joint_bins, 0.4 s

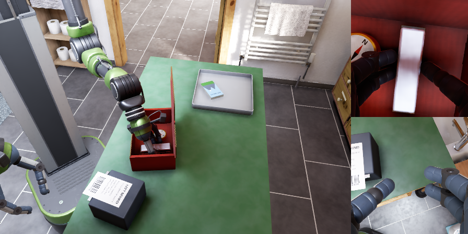R joints 5 21 99 52 -103 65, 665 -149 196, 57 22 -79, 42 -90 5, 34, tips 0 -26 145, 12 25 147, -12 25 147. L joints -4 5 96 4 -59 142, 595 224 27, 18 31 -93, 84 -54 -2, 28, tips 0 22 145, 12 -23 146, -12 -23 146. Torso joints 694. Base. Camera 1093 -84 737, -56 44 -70, 62 79 0

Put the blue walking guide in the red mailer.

128 128 128 128 128 128 70 128 128 128 128 128 128 128 128 128 121 116 182 109 92 135 150 128 149 129 128 109 129 128 108 129 128 128 128 128
